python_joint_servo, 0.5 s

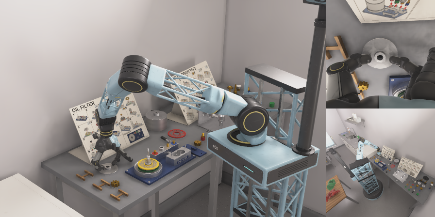R joints 22 63 -44 102 63 45 70, 450 -533 12, -1 1 -100, -99 -17 0, 45, tips 0 -35 158, 30 124 157, 0 33 160, -30 118 163. Torso joints 611. Base. Camera 1288 1243 1209, -50 -76 -41, -84 54 1
arm.servo_j([0.380, 1.107, -0.774, 1.774, 1.102, 0.778, 1.221])
arm.gripper.move(0.045)
arm.move_thumb(0.000, -0.035, 0.158)
arm.move_index(0.030, 0.124, 0.157)
arm.move_middle(0.000, 0.033, 0.160)
arm.move_ring(-0.030, 0.118, 0.163)
torso.move(0.611)
base.move(0.000, 0.000, 0.000)

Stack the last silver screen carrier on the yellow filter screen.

arm.servo_j([0.383, 1.109, -0.770, 1.775, 1.109, 0.772, 1.212])
arm.gripper.move(0.042)
arm.move_thumb(0.000, -0.034, 0.158)
arm.move_middle(0.000, 0.029, 0.160)
arm.move_ring(-0.030, 0.124, 0.157)
torso.move(0.610)
